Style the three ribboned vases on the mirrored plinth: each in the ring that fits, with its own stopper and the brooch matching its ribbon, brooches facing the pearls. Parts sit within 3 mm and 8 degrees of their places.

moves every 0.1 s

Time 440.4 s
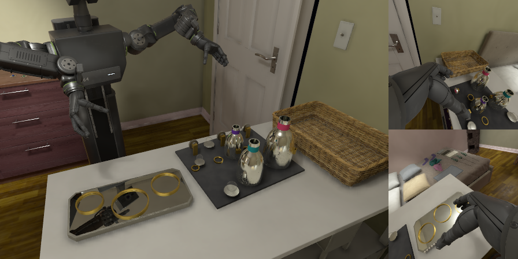C533 R422604426578561486457537417081t513490603i518589604m503590605r489590602l476588586e331545433 L523583507518568429407488465081t513510603i518411604m503411605r489410602l476412586e491554605

R499499501 L499499501
B505500496
B516501487
B528501477
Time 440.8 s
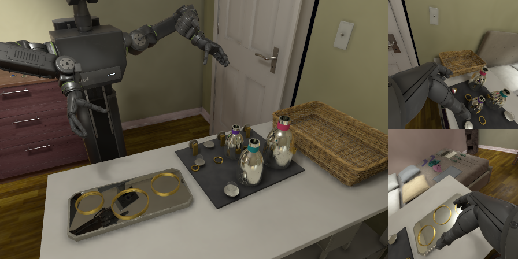C533 R421603422578560484455536418081t513490603i518589604m503590605r489590602l476588586e331545431 L524582501517568428406488467081t513510603i518411604m503411605r489410602l476412586e493554601

B534501472
B532501474
R499501498 B520500483
hold
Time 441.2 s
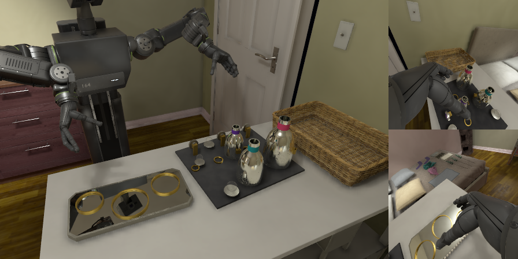C533 R421606407576561480450537422081t513490603i518589604m503590605r489590602l476588586e330545425 L529584479511569428404488473081t513510603i518411604m503411605r489410602l476412586e504554582

R494495508
L495496508
hold
hold
